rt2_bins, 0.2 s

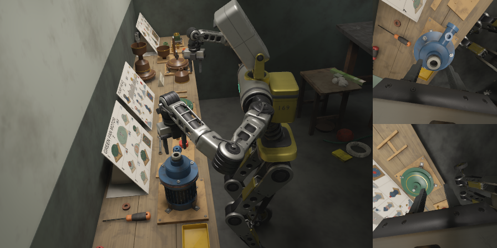R 329 -419 282, 0 0 -100, -98 19 0, 44. L 370 295 297, 0 0 -100, -90 -43 0, 60. Base. Camera 195 1229 1064, 11 -81 -57, -99 -8 -8

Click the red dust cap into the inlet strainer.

0 128 128 128 128 128 128 154 130 99 137 128 128 133 116 128 128 128
